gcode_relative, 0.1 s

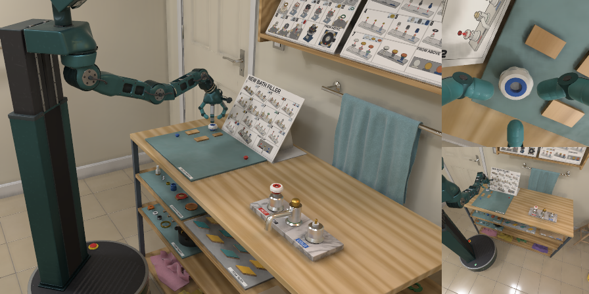R 438 537 63, 0 0 -100, -75 -66 0, 49, tips 0 -33 137, 29 17 137, -28 16 137. Base. Camera 942 -1488 899, -20 88 -42, 97 23 1

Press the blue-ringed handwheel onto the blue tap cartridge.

G91 G1 X-0.1 Y0.0 Z-11.1 A0.0 B0.0 C0.0 S49.4
